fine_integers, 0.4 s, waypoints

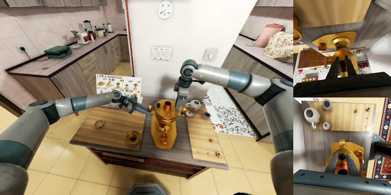R 570 -222 1041, 0 0 -100, -96 29 0, 34. L 593 -40 952, -12 -85 -51, 99 -14 0, 24. Camera 140 -4 1521, 73 -3 -68, -4 -100 0
56961,-22234,104085,-18653,25274,27,3382,59318,-3996,95180,17175,15012,-9807,2378

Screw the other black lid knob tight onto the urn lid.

56918,-22183,104086,-28823,12526,68,3382,59285,-4008,95190,17184,14994,-9817,50
